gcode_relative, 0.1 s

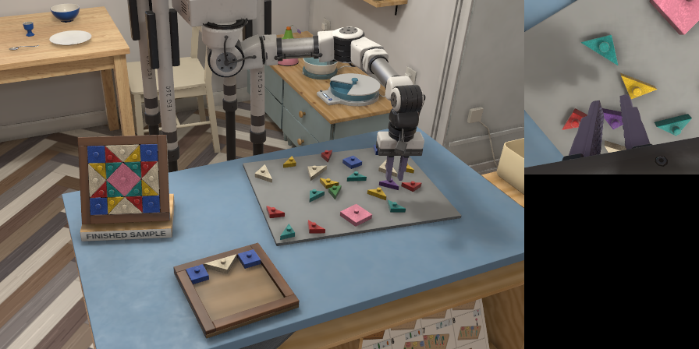R 732 293 81, 0 0 -100, -37 -93 0, 21. Base. Camera 1810 -553 936, -77 33 -54, 39 92 1

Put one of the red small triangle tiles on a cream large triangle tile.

G91 G1 X-3.3 Y19.2 Z-4.1
